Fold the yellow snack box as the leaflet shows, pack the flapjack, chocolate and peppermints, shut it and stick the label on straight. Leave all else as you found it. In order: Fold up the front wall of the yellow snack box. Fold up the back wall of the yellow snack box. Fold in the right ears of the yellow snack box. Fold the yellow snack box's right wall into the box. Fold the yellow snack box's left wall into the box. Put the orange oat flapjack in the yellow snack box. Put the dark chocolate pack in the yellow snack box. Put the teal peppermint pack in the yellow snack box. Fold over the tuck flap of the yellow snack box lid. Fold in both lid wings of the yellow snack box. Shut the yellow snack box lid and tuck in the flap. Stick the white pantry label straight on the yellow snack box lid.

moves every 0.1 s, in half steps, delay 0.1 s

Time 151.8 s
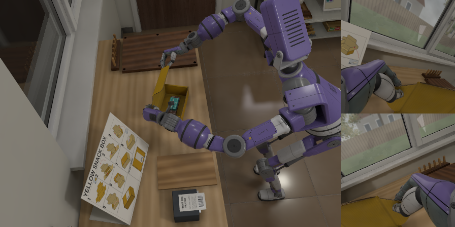C553 R472814565463557426409497542000t516540624i521552625m504552625r488553622e577761612 L458814497498557582600503501000t516459624i522447625m504446625r488445621e551794424

hold
L500498497500500500500
Rr501497499 L500500497
hold
R502500501500504500500 L500500497500498500500
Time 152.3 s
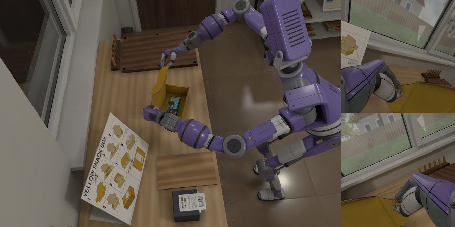C553 R472814565463557426409497542000t516540624i522552625m503552625r488553622e577761612 L458814497498557582600503500000t515459624i517447625m504446625r488446621e551794424

R503500500500512500500 L502500497500488500500
R506500499498522499500 L505502497498476499500e509484469
R507500498498526499500 L510502497500472500500
R507500498500528500500 L510502497501472498500
R506500499499528502500 L508502499501470498500
